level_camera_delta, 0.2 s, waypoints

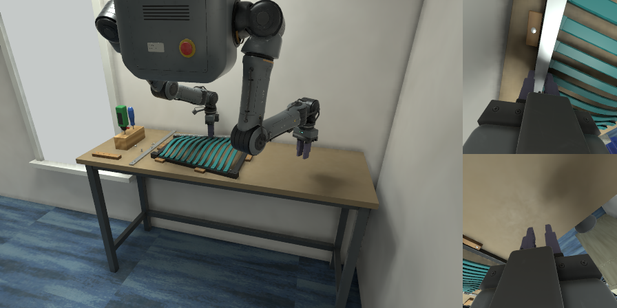R 308 528 1125, 0 100 0, 60 0 -80, 23. L -112 597 1541, 0 100 0, -9 0 -100, 24. Base. Camera 641, 0 42 91, 100 0 0

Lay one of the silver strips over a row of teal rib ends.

R500500500500500500500 L500502500500500500515 B500500500
